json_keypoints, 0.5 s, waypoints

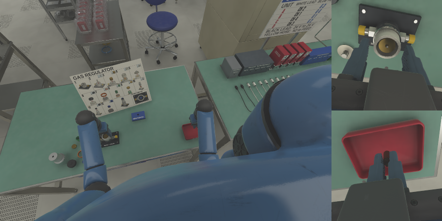R 342 -329 71, 0 0 -100, -17 -99 0, 11. L 486 194 87, 0 0 -100, -17 -99 0, 55. Base. Camera 91 -25 882, 45 -19 -87, -39 -92 0
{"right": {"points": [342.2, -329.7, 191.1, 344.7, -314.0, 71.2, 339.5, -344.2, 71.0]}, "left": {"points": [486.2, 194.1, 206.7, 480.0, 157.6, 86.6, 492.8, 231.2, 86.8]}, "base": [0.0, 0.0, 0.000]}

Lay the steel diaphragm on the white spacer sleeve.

{"right": {"points": [342.0, -329.7, 191.2, 343.7, -319.2, 71.3, 340.3, -338.9, 71.1]}, "left": {"points": [455.6, 249.7, 213.1, 451.8, 227.5, 93.0, 459.6, 272.5, 93.2]}, "base": [0.0, -0.1, 0.000]}
